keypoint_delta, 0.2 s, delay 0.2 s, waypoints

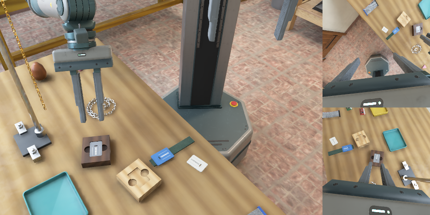R -169 533 496, 7 87 -49, -99 0 -14, 32. L 174 326 538, 0 100 0, -100 0 -2, 128. Camera 616, 0 71 70, 100 0 0

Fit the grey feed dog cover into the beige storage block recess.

R507528448501499500500499500 L500500501500499499500500499
